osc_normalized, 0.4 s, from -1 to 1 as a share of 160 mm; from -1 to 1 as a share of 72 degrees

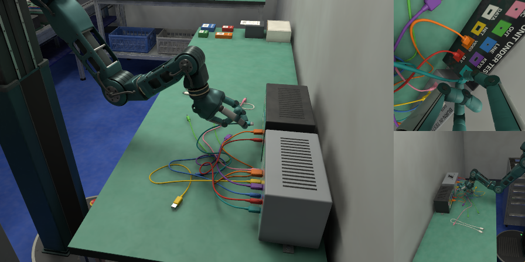R 641 -71 967, 81 9 -58, 58 10 81, 24, tips 0 29 106, 16 9 152, -11 6 151. Base. Camera 660 -893 1488, -15 82 -56, 98 18 -1

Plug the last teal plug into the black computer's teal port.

[0.098, 0.014, -0.100, 0.014, 0.089, -0.014, 0.88, 0.000, 0.000, 0.000, 0.000, 0.000, 0.000, 0.000, 0.000, 0.000, 0.000, 0.000, 0.000]
